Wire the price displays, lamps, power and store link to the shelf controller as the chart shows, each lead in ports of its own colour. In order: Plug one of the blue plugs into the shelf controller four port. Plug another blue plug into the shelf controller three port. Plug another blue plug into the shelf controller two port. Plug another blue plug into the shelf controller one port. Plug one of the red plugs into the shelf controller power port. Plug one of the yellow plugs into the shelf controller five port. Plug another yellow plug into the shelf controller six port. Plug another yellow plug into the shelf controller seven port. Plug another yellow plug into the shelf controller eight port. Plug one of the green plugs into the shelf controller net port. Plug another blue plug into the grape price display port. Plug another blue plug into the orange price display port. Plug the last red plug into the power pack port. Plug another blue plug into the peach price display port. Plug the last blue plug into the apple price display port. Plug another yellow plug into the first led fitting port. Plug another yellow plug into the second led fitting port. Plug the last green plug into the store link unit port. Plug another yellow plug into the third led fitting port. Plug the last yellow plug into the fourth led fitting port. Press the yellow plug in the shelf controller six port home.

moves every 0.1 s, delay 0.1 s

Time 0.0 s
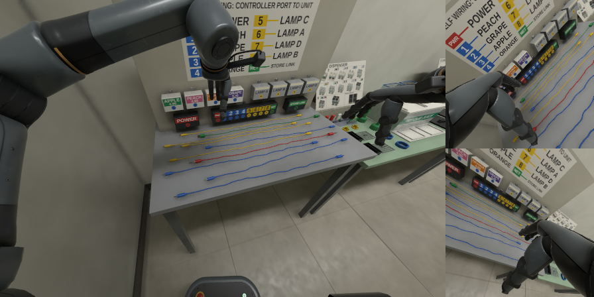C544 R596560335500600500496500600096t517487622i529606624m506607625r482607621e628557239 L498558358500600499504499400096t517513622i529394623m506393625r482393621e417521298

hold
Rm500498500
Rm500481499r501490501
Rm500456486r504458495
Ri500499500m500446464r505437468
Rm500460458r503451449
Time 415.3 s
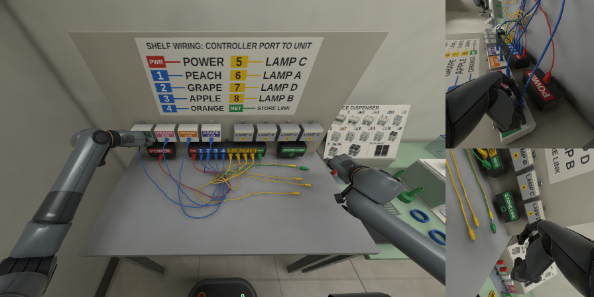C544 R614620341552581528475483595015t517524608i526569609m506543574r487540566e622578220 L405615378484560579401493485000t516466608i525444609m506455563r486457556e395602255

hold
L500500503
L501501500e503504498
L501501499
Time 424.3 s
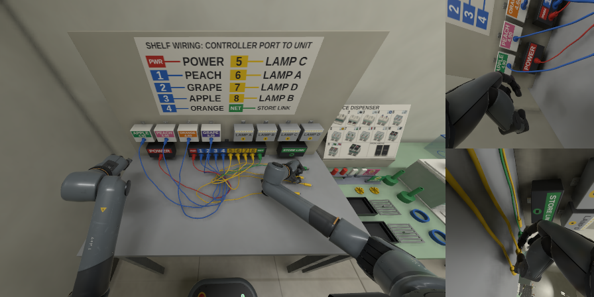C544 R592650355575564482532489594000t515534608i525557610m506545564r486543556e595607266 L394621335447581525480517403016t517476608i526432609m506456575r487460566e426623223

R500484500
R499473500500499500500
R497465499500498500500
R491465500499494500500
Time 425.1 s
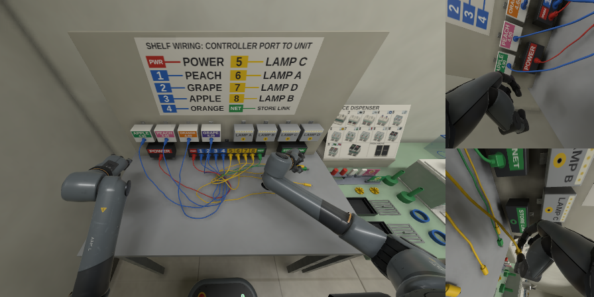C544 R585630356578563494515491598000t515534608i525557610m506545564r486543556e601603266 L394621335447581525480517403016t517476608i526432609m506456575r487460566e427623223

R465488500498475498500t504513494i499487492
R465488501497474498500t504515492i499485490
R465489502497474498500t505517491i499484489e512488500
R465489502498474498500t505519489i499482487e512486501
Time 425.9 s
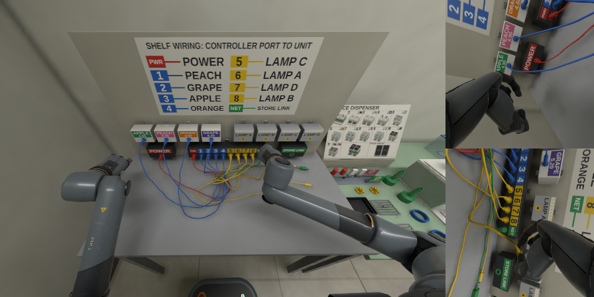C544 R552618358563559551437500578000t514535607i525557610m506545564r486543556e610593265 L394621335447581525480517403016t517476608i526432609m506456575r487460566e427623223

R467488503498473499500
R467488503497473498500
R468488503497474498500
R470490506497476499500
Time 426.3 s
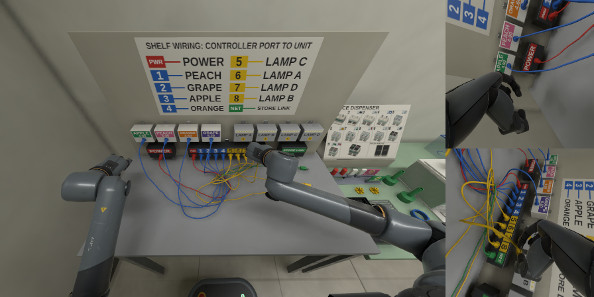C544 R536613360540560570412506546000t514535607i525557610m506545564r486543556e613586269 L394621335447581525480517403016t517476608i526432609m506456575r487460566e426623223

R473492508497478499500
R479496512498483500500
R485501517499488500500
R491507522499492500500
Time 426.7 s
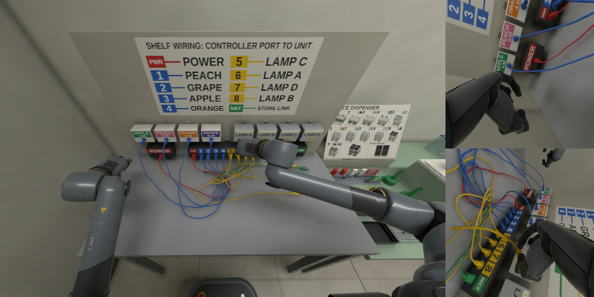C544 R524610364520561577402508519000t514535607i525557610m506545564r486543556e613579275 L394621335447581525480517403016t517476608i526432609m506456575r487460566e427623223

R496509524
R499509519
R500506512
R500503505t506519489i498482486
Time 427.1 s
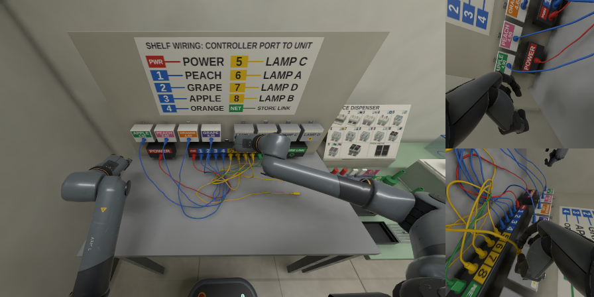C544 R522614373516562577401508514000t514535607i525557610m506545564r486543556e609579281 L394621335447581525480517403016t517476608i526432609m506456575r487460566e427623223

Rt506515493i499485490m500501499
Rt505510495i499489493m500501498r500501499
Ri499490493m500500499
Rt504510495
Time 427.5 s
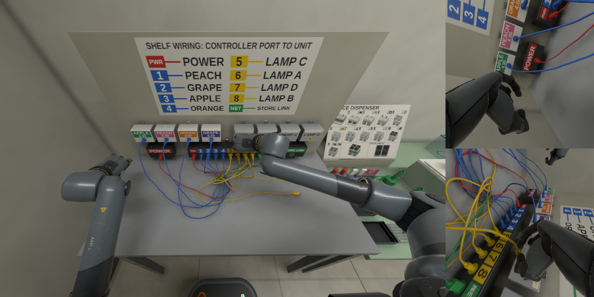C544 R522615374516562577401508514000t516534608i525557610m506545562r486544555e609579281 L394621335447581525480517403016t517476608i526432609m506456575r487460566e427623223

Rm500500501r500499501
R501500500
hold
hold
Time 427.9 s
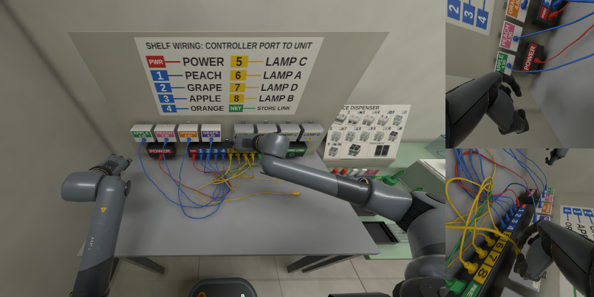C544 R522615374516562577401508514000t516534608i525557609m506545563r486543556e609579281 L394621335447581525480517403016t517476608i526432609m506456575r487460566e427623223

hold
R500498504
R500497507499500500500
R500497506
R500499505
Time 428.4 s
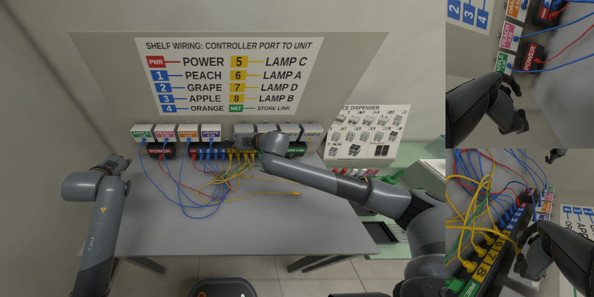C544 R522614376516562577401508514000t516534608i525557609m506545563r486543556e608579282 L394621335447581525480517403016t517476608i526432609m506456575r487460566e427623223

R500500505
R500500505
R499500504
R499500505t502511495i499489494
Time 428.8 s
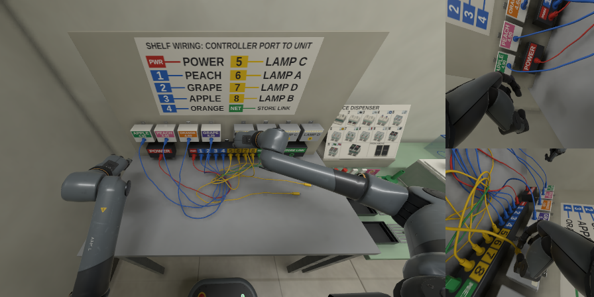C544 R522614378516563576401508514000t517534608i525557609m506545563r486543556e607578284 L394621335447581525480517403016t517476608i526432609m506456575r487460566e427623223

Rt502514493i499488492
Rt502516492i499486491
Rt503518491i499484490
Rt503520489i499483488
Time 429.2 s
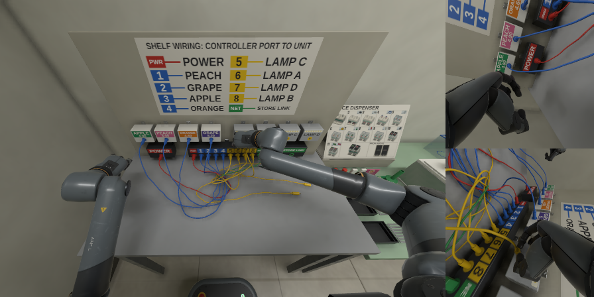C544 R522614379516563576401508514001t517534608i525556609m506545563r486543556e607578285 L394621335447581525480517403016t517476608i526432609m506456575r487460566e426623224

Rt504522488i499481487
hold
hold
R501499503t503522487
R501499504
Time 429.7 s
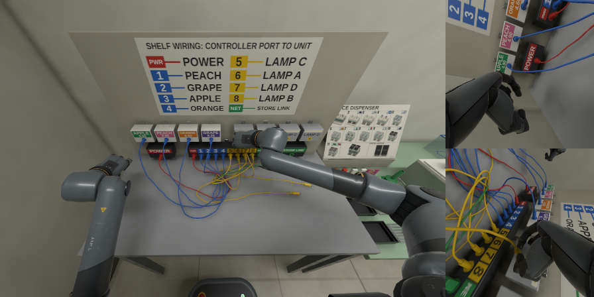C544 R522614379516563576401508514000t517534608i525556609m506545563r486543556e607578285 L394621335447581525480517403016t517476608i526432609m506456575r487460566e426623224

R501499507
R502499509
R502499510
R502500512
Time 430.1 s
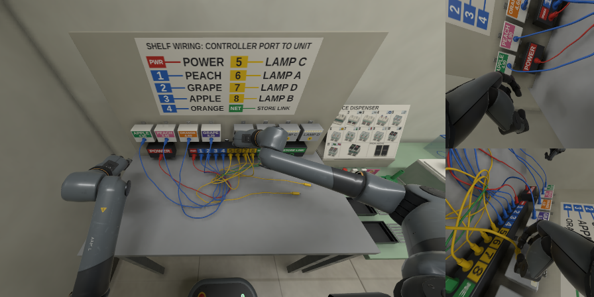C544 R522614379516563576401508513000t515534608i525556609m506545563r486543556e607578285 L394621335447581525480517404016t517476608i526432609m506456575r487460566e426623224

hold
hold
hold
hold
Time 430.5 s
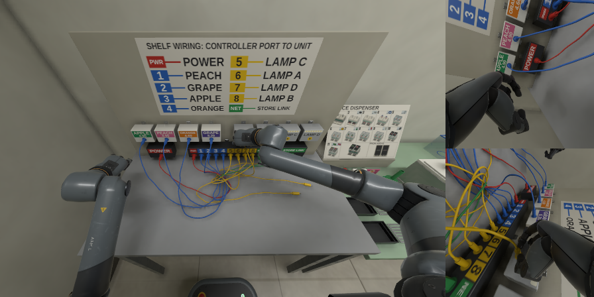C544 R522614381516563576401508513000t515534608i525556609m506545563r486543556e606578286 L394621335447581525480517403016t517476608i526432609m506456575r487460566e427623224

hold
hold
R500500503
R499500501
R499500499
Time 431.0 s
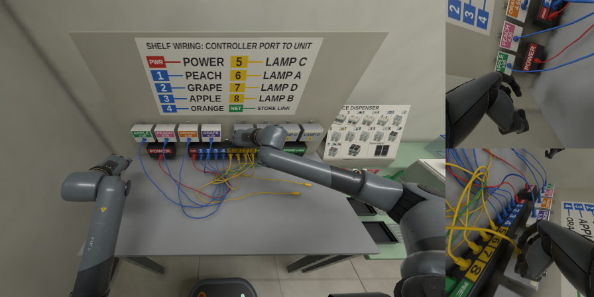C544 R522614381516563576401508514000t514534608i525556609m506545563r486543556e606578286 L394621335447581525480517403016t517476608i526432609m506456575r487460566e427623224

R499500498
Rt506520487i499483489
Rt506521487
Rt507522486i499482488
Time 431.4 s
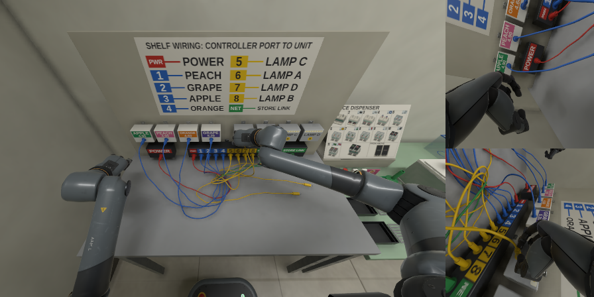C544 R522614380516563576401508514000t514534608i525556609m506545563r486543556e606578285 L394621335447581525480517403016t517476608i526432609m506456575r487460566e427623223

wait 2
Rt503512493i499490494
R500500500t500500499i500499500
Rt500499500i500501500
R500499500t500498500i500502500
R499497498t500498500i500503500
R498494495t500497500i500503500
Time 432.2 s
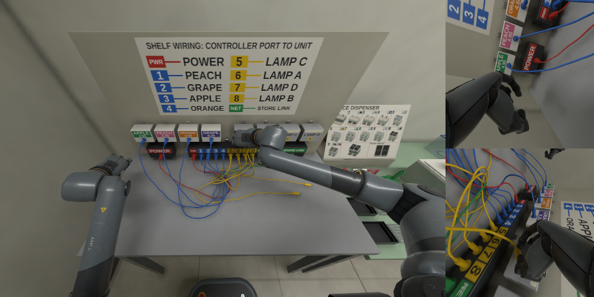C544 R522613380516563576401508514001t514533608i525557609m506545563r486543556e606578285 L394621335447581525480517403016t517476608i526432609m506456575r487460566e427623223

R497488490t502493500i501508500m500499505r500499504
R496482485t502489501i501513500m500498507r500497506
R496475477t502486500i501516500m500498507r500498507e510487495
R499472470t501487504i501517505m500500506r500499506e513483492
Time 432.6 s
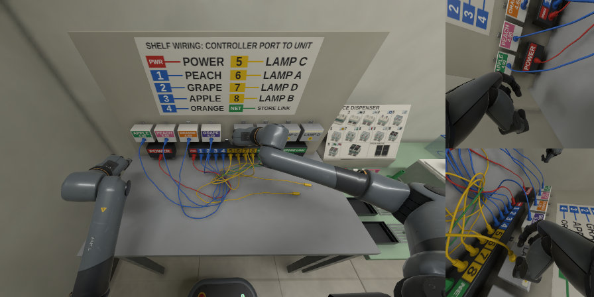C544 R521610377516563576401508514009t515528608i525563609m506544566r487542559e608576284 L394621335447581525480517403016t517476608i526432609m506456575r487460566e427623223

R510479468501502502500t501487508i501512508m500501505e518486481
R523491469502505504500r500500502e524491467
R539505476503508507500i500504504r500500501e526498453
R551518484503510509500
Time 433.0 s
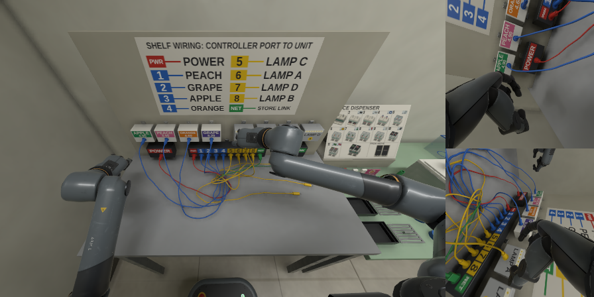C544 R525599363517562577402505517038t517509616i527583617m506544574r487540566e616570276 L394621335447581525480517403016t517476608i526432609m506456575r487460566e427623223

R555524487503511508500t500499501
R556525487504511506500
R556526487503511502500
R555526487502511499500
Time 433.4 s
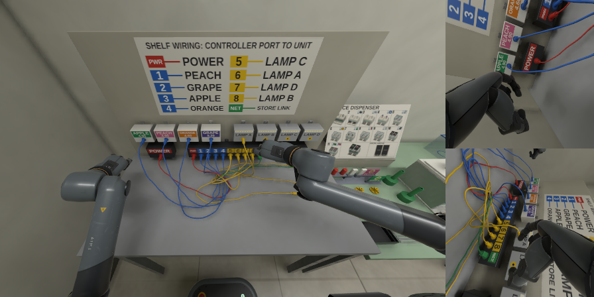C544 R548608356521560577406492532041t517507617i527585619m506544575r487540566e625571252 L394621335447581525480517403016t517476608i526432609m506456575r487460566e426623223

R555525487501512495500
R556525487501513492500
R556526488500513489500
R555526488498512486500
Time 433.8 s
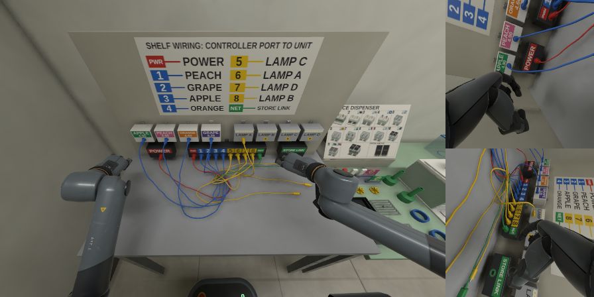C544 R573618351537557573412496547041t517507618i527585619m506544575r487540566e626573234 L394621335447581525480517403016t517476608i526432609m506456575r487460566e426623223

R552526489497511485500
R548527491498510486500
R536528497499505489500
R524528502500500493500
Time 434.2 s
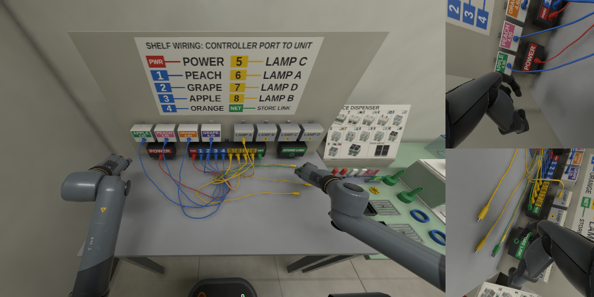C544 R594628346557550565421513559041t517507618i527585619m506544575r487540566e625575226 L394621335447581525480517403016t517476608i526432609m506456575r487460566e426623223

R513522505501497497500
R506515505501496499500
R502507503
hold
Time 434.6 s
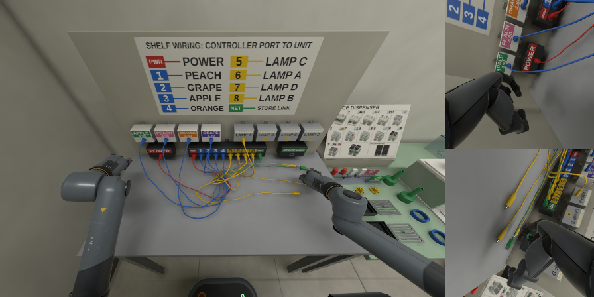C544 R603639348560544566421520559041t517507618i527585619m506544575r487540566e622582225 L394621335447581525480517403016t517476608i526432609m506456575r487460566e426623223

hold
hold
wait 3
R500506499500503500500
R499511499500505500500
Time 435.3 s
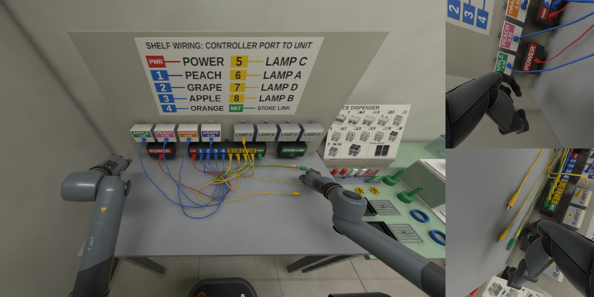C544 R604640348560544566421520559041t517507618i527585619m506544575r487540566e621582225 L394621335447581525480517403016t517476608i526432609m506456575r487460566e426623223

R498515499500505500500
R499517498500505500500
R499514495499505501500
R499509492499506501500
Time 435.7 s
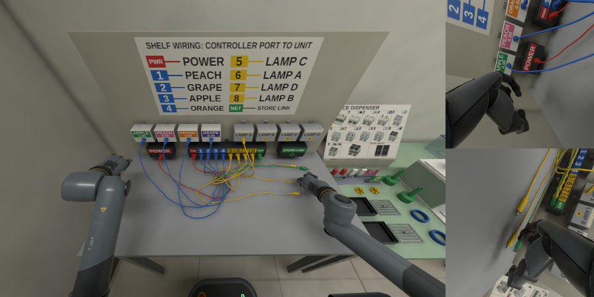C544 R603647347566544561426519565041t517507618i527585619m506544575r487540566e618590224 L394621335447581525480517403016t517476608i526432609m506456575r487460566e426623223

R498504488498507501500
R497501485498509502500
R498499484498510502500
R498498485498509501500
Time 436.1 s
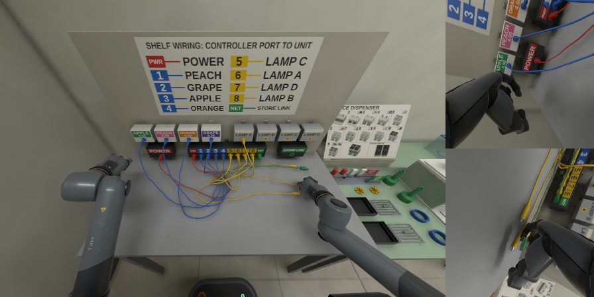C544 R603649341571548552434519573041t517507618i527585619m506544575r487540566e616592222 L394621335447581525480517403016t517476608i526432609m506456575r487460566e426623223

R499494490498505501500
R500489497
R502487510501498499500e508490508
R505488522502494498500e508492516
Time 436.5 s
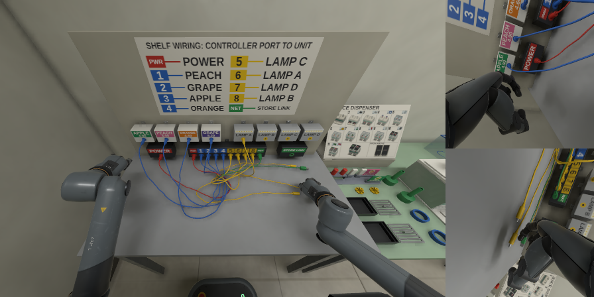C544 R603645338574549546438520576041t517507618i527585619m506544575r487540566e617590220 L394621335447581525480517403016t517476608i526432609m506456575r487460566e427623223

R508493534502492498500e505498523
R509498542503492498500e502505529
R509500545504492497500
R509502544503492497500
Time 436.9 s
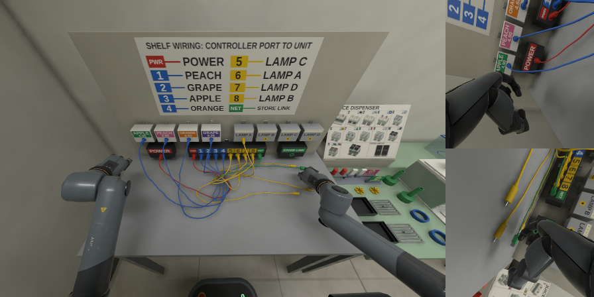C544 R605643352570545555432520571041t517507618i527585619m506544575r487540566e619589230 L394621335447581525480517403016t517476608i526432609m506456575r487460566e427623223

R507504537502493498500
R505506528502495499500
R502510517501497500500
R500512508
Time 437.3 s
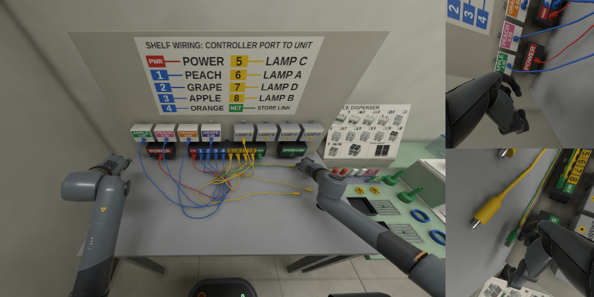C544 R608644368566541563426520565041t517507618i527585619m506544575r487540566e616593242 L394621335447581525480517403016t517476608i526432609m506456575r487460566e426623223

R498509500
R497505494
R496503489
R496503485
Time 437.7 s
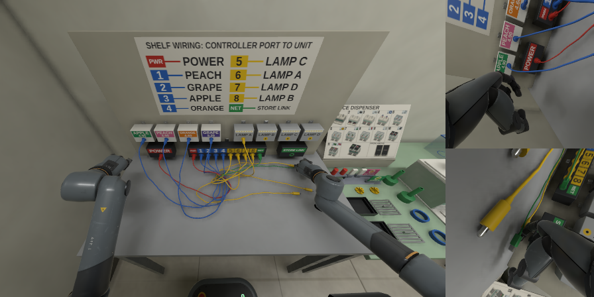C544 R608648369565541564425519564041t517507618i527585619m506544575r487540566e614596242 L394621335447581525480517403016t517476608i526432609m506456575r487460566e426623223

R497501484
R498500483
R499499483
R499499483
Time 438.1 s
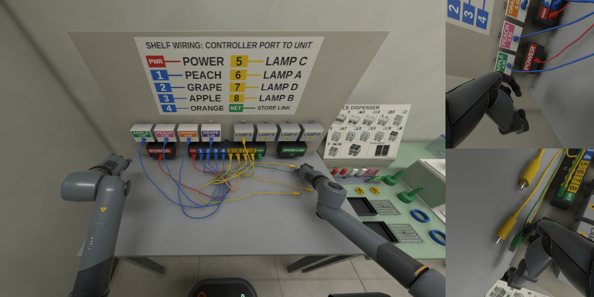C544 R606648361565541564425519564041t517507618i527585619m506544575r487540566e614596236 L394621335447581525480517403016t517476608i526432609m506456575r487460566e426623223

R499499484
R499496487
R497490496
R494486506
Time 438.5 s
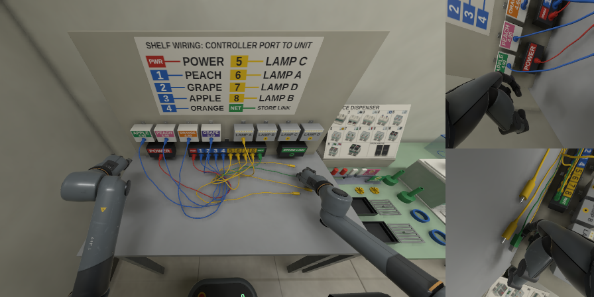C544 R606647355565541564425519564041t517507618i527585619m506544575r487540566e615595230 L394621335447581525480517403016t517476608i526432609m506456575r487460566e426623223

R488490517
R483497526
R481501531
R481503530
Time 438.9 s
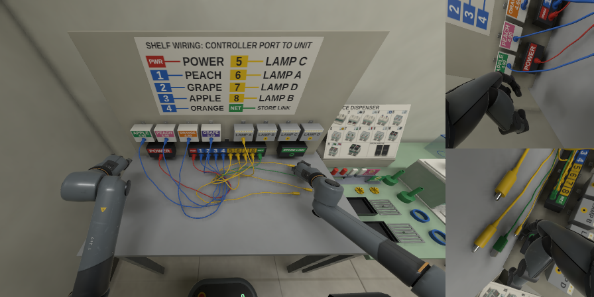C544 R600644364565541564425519564041t517507618i527585619m506544575r487540566e616594237 L394621335447581525480517403016t517476608i526432609m506456575r487460566e426623223

R484502523
R490501514
R495500506
hold
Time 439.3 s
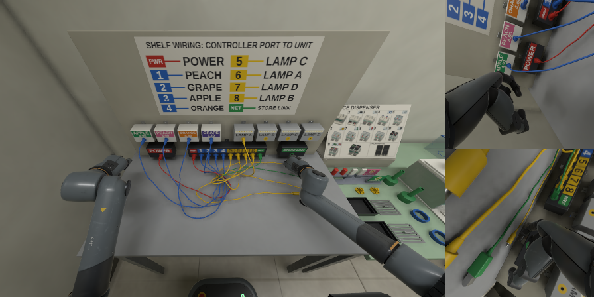C544 R594644373565541564426520564041t517507618i527585619m506544575r487540566e612598247 L394621335447581525480517403016t517476608i526432609m506456575r487460566e427623223

hold
hold
R500500500
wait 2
R500502501
R499504503
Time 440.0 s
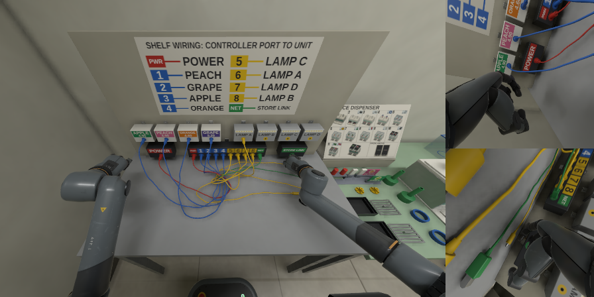C544 R594644373565541564425519564041t517507618i527585619m506544575r487540566e612598248 L394621335447581525480517403016t517476608i526432609m506456575r487460566e426623223

R499507504
R499509503
R500507498
R500503492
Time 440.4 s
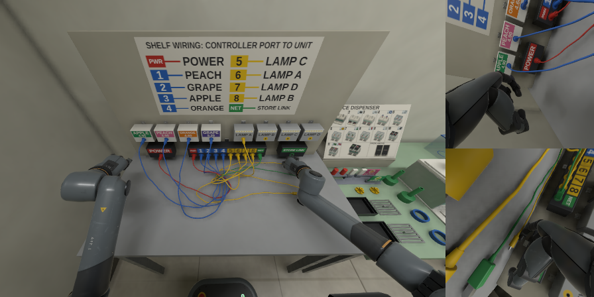C544 R594648374565541564425519564041t517507618i527585619m506544575r487540566e610600249 L394621335447581525480517403016t517476608i526432609m506456575r487460566e426623223

R500501487
R501500485
R500497486
R500494489
